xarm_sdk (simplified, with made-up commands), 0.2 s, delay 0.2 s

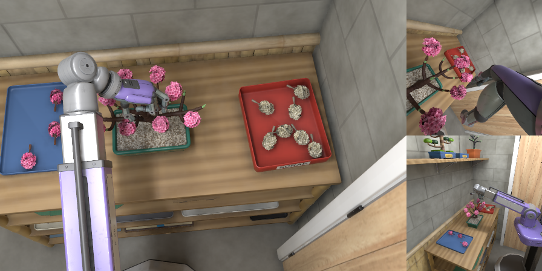R 510 -263 1080, -32 -2 -95, -5 -100 4, 70, tips 15 5 122, 24 90 123, 6 90 123, -8 30 75, -18 31 66. Base. Camera 9 -212 2053, 36 -15 -92, -39 -92 0
arm.set_servo_cartesian([509.9, -263.3, 1080.1, 177.8, 18.6, -3.6])
arm.set_gripper_position(638)
arm.move_thumb(14.7, 5.0, 121.6)
arm.move_index(23.6, 89.7, 122.7)
arm.move_middle(6.1, 90.0, 122.8)
arm.move_ring(-8.5, 30.1, 75.1)
arm.move_little(-17.7, 31.1, 65.5)
base.move(0.0, 0.0, 0.0)

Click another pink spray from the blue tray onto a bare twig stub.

arm.set_servo_cartesian([555.5, -148.2, 1087.7, 171.3, 2.7, -11.9])
arm.set_gripper_position(644)
arm.move_thumb(14.7, 5.2, 122.2)
arm.move_index(23.5, 90.7, 123.0)
arm.move_middle(6.1, 91.0, 122.9)
arm.move_ring(-8.5, 31.1, 78.1)
arm.move_little(-17.7, 32.2, 70.7)
base.move(-0.1, -0.1, 0.0)
